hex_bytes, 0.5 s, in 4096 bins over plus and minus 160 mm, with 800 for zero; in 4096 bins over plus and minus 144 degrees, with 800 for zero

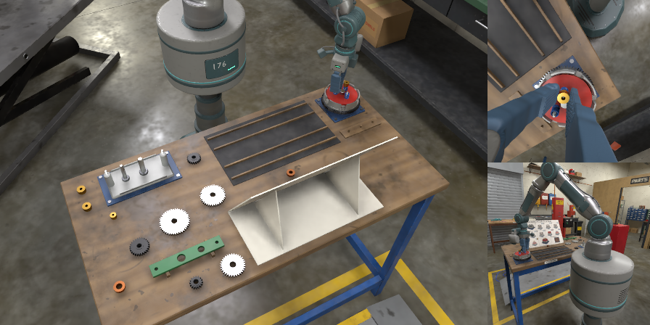R 312 999 1177, 0 100 0, 43 0 90, 18. Base. Camera 1084, -1 77 64, 100 1 0

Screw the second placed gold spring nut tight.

7BA7B8801800802B86FFF800800800
